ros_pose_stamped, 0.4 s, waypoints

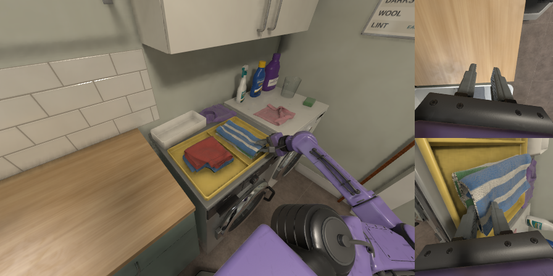R 366 -581 57, 74 0 -67, 67 0 74, 30. L 433 351 183, 0 0 -100, -97 23 0, 30. Base. Head -38 42. Camera 116 -52 579, 59 -46 -67, -62 -79 0
right_pose: {position: {x: 0.3656, y: -0.5807, z: 0.0569}, orientation: {x: 0.647, y: 0.646, z: 0.288, w: 0.285}}
right_gripper: {position: 0.0296}
left_pose: {position: {x: 0.4329, y: 0.3506, z: 0.1825}, orientation: {x: -0.621, y: 0.784, z: 0.001, w: 0.001}}
left_gripper: {position: 0.0301}
base: {forward: 0.0000, left: 0.0000, turn_left: 0.000}
head: {pan: -0.663, tilt: 0.732}

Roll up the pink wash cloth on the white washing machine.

right_pose: {position: {x: 0.3330, y: -0.5806, z: 0.0929}, orientation: {x: 0.652, y: 0.654, z: 0.274, w: 0.268}}
left_pose: {position: {x: 0.4327, y: 0.3505, z: 0.1822}, orientation: {x: -0.621, y: 0.784, z: 0.001, w: 0.001}}
base: {forward: 0.0001, left: 0.0000, turn_left: 0.000}
